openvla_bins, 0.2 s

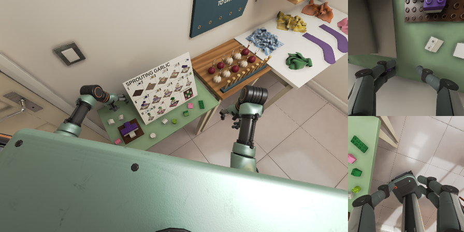R 285 28 705, 0 43 90, 82 52 -24, 47, tips 0 -33 145, 12 32 146, -12 31 146. L -329 -74 855, 21 15 97, -82 57 9, 41, tips 0 30 145, 12 -29 146, -12 -29 146. Base. Camera 1561, 0 -43 -90

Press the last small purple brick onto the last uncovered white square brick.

128 128 128 128 128 128 97 128 128 128 128 128 128 128 128 128 139 95 148 145 138 127 84 128 128 128 128 128 128 128 128 128 128 128 128
